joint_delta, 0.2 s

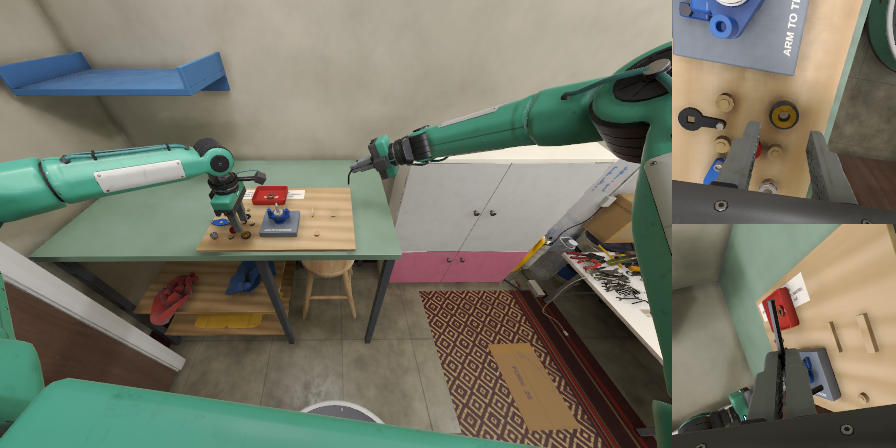R joints 117 11 -146 71 -141 -38 -14, 761 20 177, 21 84 -50, -11 -48 -87, 4. L joints 102 58 -108 102 95 -81 -40, 581 344 78, 0 -1 -100, -99 -12 0, 39. Torso joints 581. Camera 138 11 536, 71 8 -70, 11 -99 0

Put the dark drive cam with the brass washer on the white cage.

R502500500501500500501496 L493497483499491522502500 T498
